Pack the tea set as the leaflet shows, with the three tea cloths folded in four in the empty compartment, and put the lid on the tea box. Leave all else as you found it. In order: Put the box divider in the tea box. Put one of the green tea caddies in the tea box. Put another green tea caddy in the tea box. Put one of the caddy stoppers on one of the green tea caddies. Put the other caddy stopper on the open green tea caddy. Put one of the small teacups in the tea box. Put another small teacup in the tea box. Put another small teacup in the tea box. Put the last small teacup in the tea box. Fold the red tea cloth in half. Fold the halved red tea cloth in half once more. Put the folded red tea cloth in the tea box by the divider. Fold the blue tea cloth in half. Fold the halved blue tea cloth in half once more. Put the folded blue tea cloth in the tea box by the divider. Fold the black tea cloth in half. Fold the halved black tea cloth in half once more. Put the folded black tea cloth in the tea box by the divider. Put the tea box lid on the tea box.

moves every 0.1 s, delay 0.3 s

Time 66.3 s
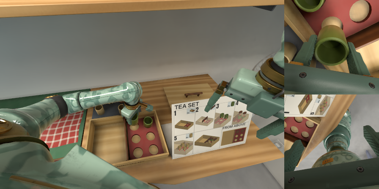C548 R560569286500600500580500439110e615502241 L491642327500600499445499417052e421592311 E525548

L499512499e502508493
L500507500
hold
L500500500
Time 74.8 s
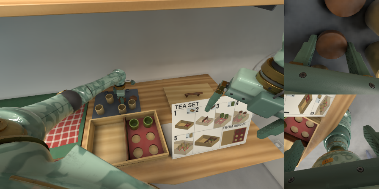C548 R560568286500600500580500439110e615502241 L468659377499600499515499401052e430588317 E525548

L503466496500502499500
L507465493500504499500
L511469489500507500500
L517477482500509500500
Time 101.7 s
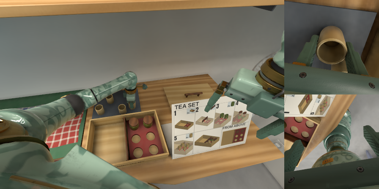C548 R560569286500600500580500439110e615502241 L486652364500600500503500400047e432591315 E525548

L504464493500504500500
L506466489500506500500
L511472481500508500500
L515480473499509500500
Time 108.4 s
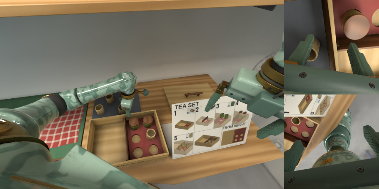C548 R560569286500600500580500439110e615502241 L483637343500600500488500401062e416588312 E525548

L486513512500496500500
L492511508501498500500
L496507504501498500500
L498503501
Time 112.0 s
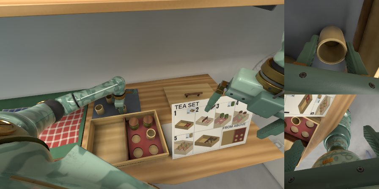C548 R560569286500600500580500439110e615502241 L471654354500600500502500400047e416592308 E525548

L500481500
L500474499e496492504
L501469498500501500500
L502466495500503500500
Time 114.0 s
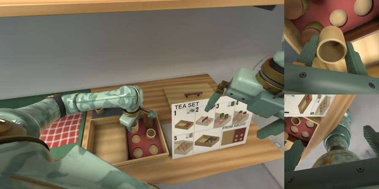C548 R560569286500600500580500439110e615502241 L493633311500600500448500415047e422592311 E525548

L501523497
L500520499
L500516500
L500511499
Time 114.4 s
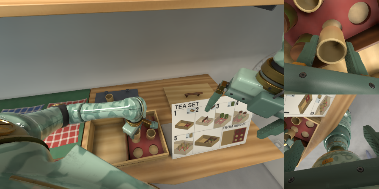C548 R560569286500600500580500439110e615502241 L495643308500600499445499417047e423598305 E525548

L500507499
L499503500500501500500
hold
hold
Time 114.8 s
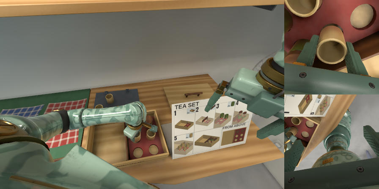C548 R560569286500600500580500439110e615502241 L495649308500600500445500416047e423601302 E525548

hold
L500501499
L500503499
L500504500
L500504500
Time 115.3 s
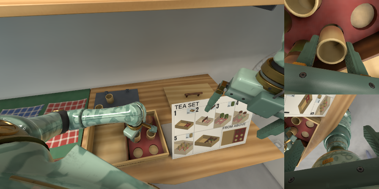C548 R560569286500600500580500439110e615502241 L495649308500600500444500417047e423601302 E525548

L500504500
L500504499
L500504499
L500505499
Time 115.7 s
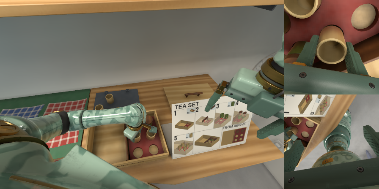C548 R560569286500600500580500439110e615502241 L495651308500600500444500417047e423601301 E525548

L500506500
L499505500
L500503500
L500502500
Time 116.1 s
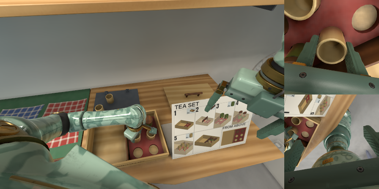C548 R560569286500600500580500439110e615502241 L495654308500600500444500417047e423602301 E525548

hold
hold
L500500499500500500510
L500500499500500500509
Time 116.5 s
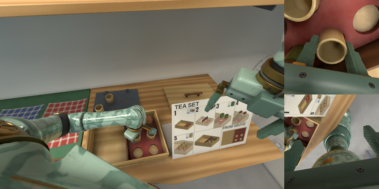C548 R560569286500600500580500439110e615502241 L495655308500600500444500417047e423602300 E525548

hold
hold
hold
hold
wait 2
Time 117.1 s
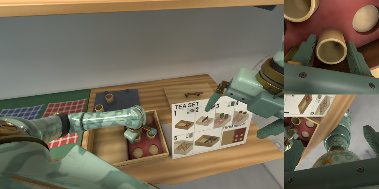C548 R560569286500600500580500439110e615502241 L495655308500600500444500417056e423602300 E525548

L500496500
L500491500
L500484501
L499478501
L498473503500498500500e499491510
L495471507500497500500
L491474514500495500500
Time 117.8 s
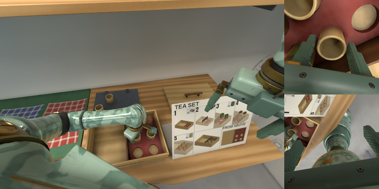C548 R560569286500600500580500439110e615502241 L495650308500600500444500417056e423600303 E525548

L485478521500493500503
L480485528500491500500
L477490532500490500500
L475496534500491500500
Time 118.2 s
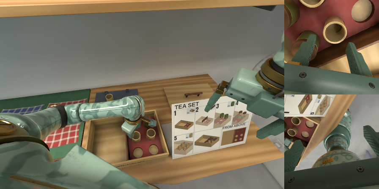C548 R560569286500600500580500439110e615502241 L492639313500600500449500414056e419594308 E525548

L474499536500491500500e483491497
L474501536500491500500e486493496
L474501535500491500500e488492498
L474500535500492500503e490492499
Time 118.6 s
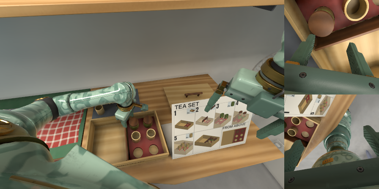C548 R560569286500600500580500439110e615502241 L482636326500600500461500408059e411588308 E525548

L474501535501492500500
L474501536501491501500
L474501536500491500500
L474500536500491500500
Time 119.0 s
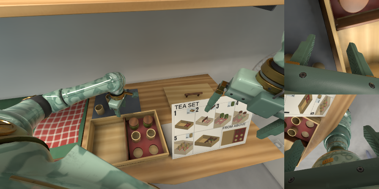C548 R560569286500600500580500439110e615502241 L471636342501600499473499404062e407585308 E525548

L474500535501492500500
L475501534501492500500
L477503532501492500500
L479507529501492501500
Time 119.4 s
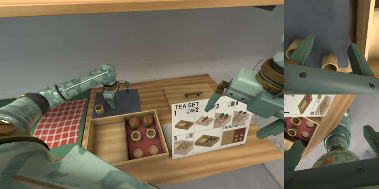C548 R560569286500600500580500439110e615502241 L460637357500600499486499401062e406582309 E525548

L482510525501493501500
L487513518500495500500
L491513513500497500500
L495511508501498500500
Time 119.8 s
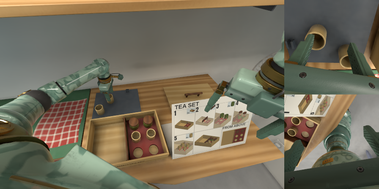C548 R560569286500600500580500439110e615502241 L451639370500600500497500400062e409582311 E525548

L497506505501498501500
L498503502
hold
hold
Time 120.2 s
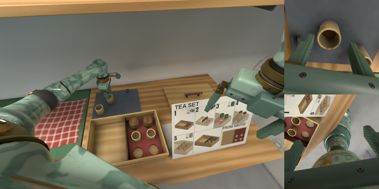C548 R560569286500600500580500439110e615502241 L447644376500600500502500400062e412584312 E525548

hold
L500501499
L501503500
L501507500
L500510500
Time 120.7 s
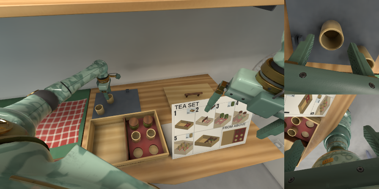C548 R560569286500600500580500439110e615502241 L447644376500600500503500400062e412584312 E525548

L500513500
L500514500501501499500
L500513499
L500511499500500500500
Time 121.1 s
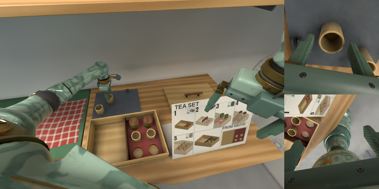C548 R560569286500600500580500439110e615502241 L447648376500600500503500400062e414585312 E525548

L500508500
L500505500
hold
hold
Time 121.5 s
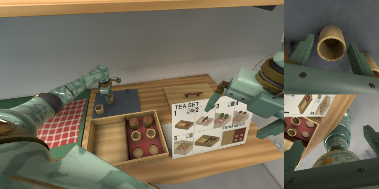C548 R560569286500600500580500439110e615502241 L447653376500600500502500400062e416587312 E525548

hold
L500500500500500500496
hold
L500499500500500500496
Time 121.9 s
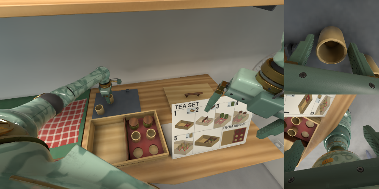C548 R560569286500600500580500439110e615502241 L447654376500600500502500400062e416587312 E525548

hold
L500499499500500500496
hold
L500500500500500500496
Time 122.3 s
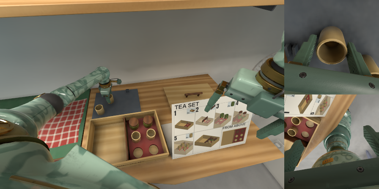C548 R560569286500600500580500439110e615502241 L447654376500600500502500400054e416587312 E525548

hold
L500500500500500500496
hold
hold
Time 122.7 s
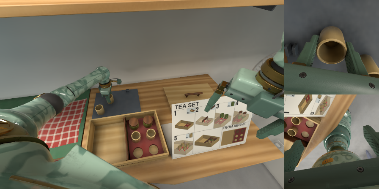C548 R560569286500600500580500439110e615502241 L447654376500600500502500400047e416587312 E525548

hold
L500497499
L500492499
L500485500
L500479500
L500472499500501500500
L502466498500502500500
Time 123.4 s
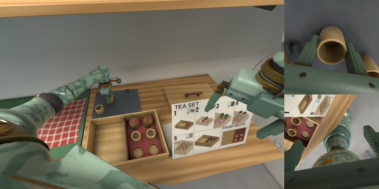C548 R560569286500600500580500439110e615502241 L447651376500600500502500400047e415586312 E525548

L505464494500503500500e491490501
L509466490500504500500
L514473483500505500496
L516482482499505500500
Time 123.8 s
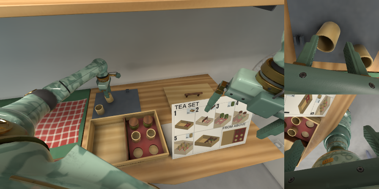C548 R560569286500600500580500439110e615502241 L448638375500600501500501400043e410582313 E525548

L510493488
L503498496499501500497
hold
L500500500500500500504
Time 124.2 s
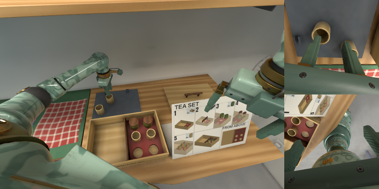C548 R560569286500600500580500439110e615502241 L453630369500600501493501400039e408580313 E525548

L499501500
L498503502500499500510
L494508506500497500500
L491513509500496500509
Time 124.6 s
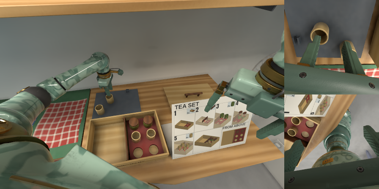C548 R560569286500600500580500439110e615502241 L453630369500600500493500400040e408580312 E525548

L490518510500496500500
L490521511500496500503
L491523510500496500500
L494524507
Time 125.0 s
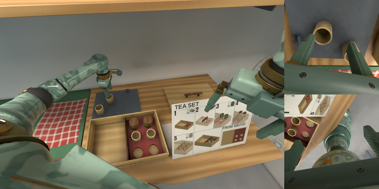C548 R560569286500600500580500439110e615502241 L450636373500600500498500400059e410581312 E525548

L496524503501499500500
L498523501
L498521500
L500518500500500500500
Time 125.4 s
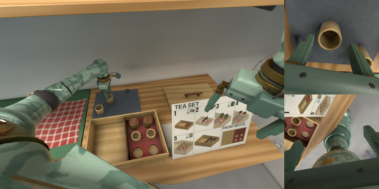C548 R560569286500600500580500439110e615502241 L447646376500600500502500400062e413585312 E525548

L500513500
L500508500
L500504499
hold
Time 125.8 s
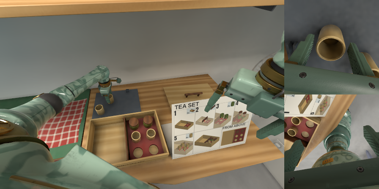C548 R560569286500600500580500439110e615502241 L447654376500600500502500400062e416587312 E525548

hold
L500499500500500500493
hold
L500500500500500500493
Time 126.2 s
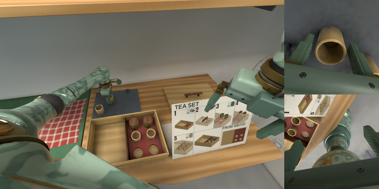C548 R560569286500600500580500439110e615502241 L447655376500600500502500400062e416588311 E525548

hold
L500499499500500500493
hold
hold
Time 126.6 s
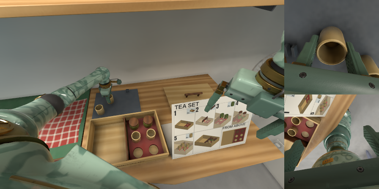C548 R560569286500600500580500439110e615502241 L447655376500600500502500400048e416588312 E525548

hold
L500499500500500500493
L500498500
L500496500
L500494500
L500493500
L500492500
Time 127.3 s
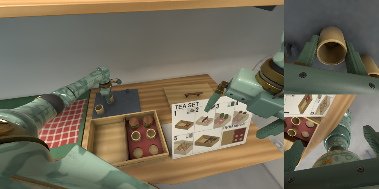C548 R560569286500600500580500439110e615502241 L447654376500600500502500400047e416588312 E525548

hold
hold
hold
L500496499
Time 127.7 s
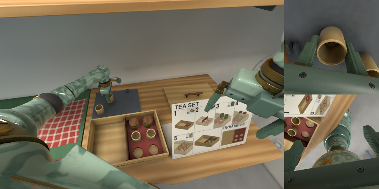C548 R560569286500600500580500439110e615502241 L447652376500600500502500400047e415587312 E525548

L500492499
L500485499
L501479499
L502471498500501500500
